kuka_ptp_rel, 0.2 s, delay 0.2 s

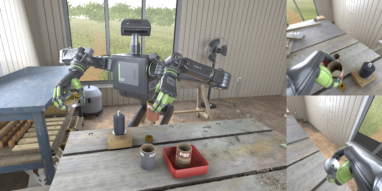R joints 103 6 -88 75 -116 68 -80, 592 122 202, 12 48 -87, 97 -23 0, 50, tips 15 13 124, 24 78 125, 7 78 125, -10 43 56, -22 42 51. L joints 122 98 -98 137 73 -79 88, 384 350 179, 29 -36 -89, -78 -62 0, 46, tips 15 -16 124, 24 -76 126, 7 -76 125, -10 -41 56, -21 -41 52. Torso joints 220. Base. Camera 943 647 441, -80 -50 -33, -53 84 2

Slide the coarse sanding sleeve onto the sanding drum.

R: GRIP(35.2)
L: PTP_REL {A1 -0.21, A2 -11.50, A3 1.12, A4 -5.30, A5 -0.37, A6 -5.46, A7 10.09}
L: GRIP(30.7)
